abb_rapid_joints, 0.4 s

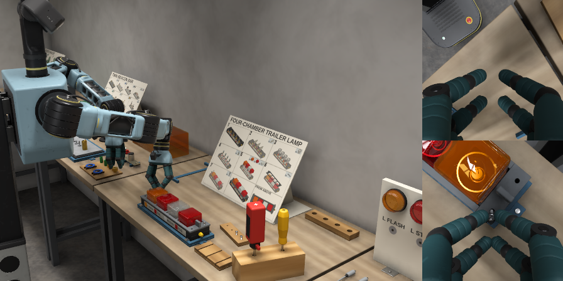R joints 71 -11 -98 48 -98 93 104, 436 33 923, -21 -26 -94, -75 67 -2, 5, tips 19 -12 131, 19 10 131, -19 5 131, -19 -8 131. L joints 92 62 -118 133 -107 71 132, 332 205 971, 0 0 -100, 52 85 0, 13, tips 18 14 131, 19 -15 131, -19 -14 131, -19 15 131. Torso joints 820. Base. Camera -158 -1502 1666, 44 83 -33, 88 -47 -1
T_ROB_R: MoveAbsJ [71.1,-11.0,-98.3,48.2,-97.7,93.1,103.6], vmax, fine, tool0;
T_ROB_R: g_MoveTo 5.4;
T_ROB_R: Set_thumb [18.7,-12.1,130.8];
T_ROB_R: Set_index [18.6,9.5,131.2];
T_ROB_R: Set_middle [-18.6,5.0,131.0];
T_ROB_R: Set_ring [-18.6,-8.2,130.7];
T_ROB_L: MoveAbsJ [92.3,62.5,-117.6,132.7,-107.3,70.8,131.7], vmax, fine, tool0;
T_ROB_L: g_MoveTo 13.0;
T_ROB_L: Set_thumb [18.4,14.4,131.4];
T_ROB_L: Set_index [18.6,-14.7,131.3];
T_ROB_L: Set_middle [-18.6,-14.3,130.9];
T_ROB_L: Set_ring [-18.6,14.7,130.9];
Set_torso [819.8];
Set_base [0.0,0.0,0.0];

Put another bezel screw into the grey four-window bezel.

T_ROB_R: MoveAbsJ [71.9,-1.8,-97.6,64.1,-100.1,87.2,110.1], vmax, fine, tool0;
T_ROB_R: g_MoveTo 0.0;
T_ROB_R: Set_thumb [18.7,-9.8,130.1];
T_ROB_R: Set_index [18.6,6.1,129.3];
T_ROB_R: Set_middle [-18.6,2.0,129.6];
T_ROB_R: Set_ring [-18.6,-5.1,129.7];
T_ROB_L: g_MoveTo 12.9;
T_ROB_L: Set_thumb [18.4,15.1,131.5];
T_ROB_L: Set_index [18.6,-14.7,131.4];
T_ROB_L: Set_middle [-18.6,-14.4,130.8];
T_ROB_L: Set_ring [-18.6,14.0,130.9];
